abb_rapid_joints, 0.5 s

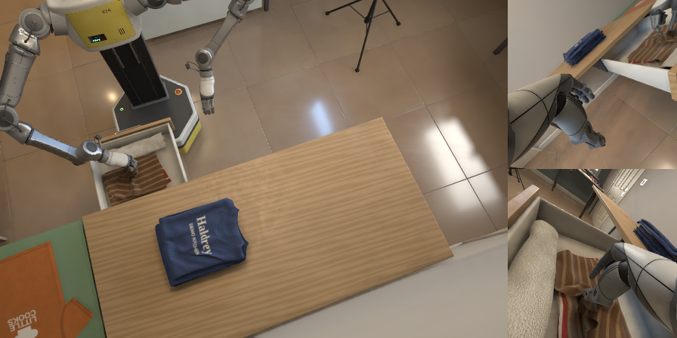R joints 54 52 -101 87 -43 4 107, 547 -134 742, 5 9 -99, 44 89 10, 12, tips 15 30 134, 17 70 135, 7 47 80, -11 43 71. L joints 11 83 -73 130 -29 -41 100, 404 314 832, 17 -4 -98, -95 26 -17, 79, tips 11 -3 134, 25 -99 135, 7 -99 135, -11 -99 131. Torso joints 773. Base. Camera 1333 218 2459, -31 11 -94, 34 94 0
T_ROB_R: MoveAbsJ [54.3,51.8,-101.0,86.9,-43.3,4.3,107.4], vmax, fine, tool0;
T_ROB_R: g_MoveTo 12.4;
T_ROB_R: Set_thumb [15.2,30.2,134.4];
T_ROB_R: Set_index [16.7,70.3,135.1];
T_ROB_R: Set_middle [7.1,47.4,80.0];
T_ROB_R: Set_ring [-10.8,43.3,71.2];
T_ROB_L: MoveAbsJ [11.4,82.5,-73.5,129.7,-29.4,-40.7,99.7], vmax, fine, tool0;
T_ROB_L: g_MoveTo 79.4;
T_ROB_L: Set_thumb [10.8,-3.1,134.2];
T_ROB_L: Set_index [25.0,-98.6,135.3];
T_ROB_L: Set_middle [6.8,-98.8,135.2];
T_ROB_L: Set_ring [-11.2,-99.2,131.2];
Set_torso [773.2];
Set_base [0.0,0.0,0.0];

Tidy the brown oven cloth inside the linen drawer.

T_ROB_R: MoveAbsJ [49.6,56.1,-95.3,89.9,-43.7,6.2,103.6], vmax, fine, tool0;
T_ROB_R: g_MoveTo 12.6;
T_ROB_R: Set_thumb [15.5,30.0,134.4];
T_ROB_R: Set_index [16.8,70.6,135.2];
T_ROB_R: Set_middle [7.1,47.3,80.0];
T_ROB_R: Set_ring [-10.8,43.3,71.3];
T_ROB_L: MoveAbsJ [11.4,82.5,-73.5,129.7,-29.4,-40.8,99.7], vmax, fine, tool0;
T_ROB_L: Set_index [25.0,-98.7,135.3];
T_ROB_L: Set_middle [6.8,-98.9,135.2];
T_ROB_L: Set_ring [-11.1,-98.9,131.2];
Set_base [0.0,-0.2,0.0];
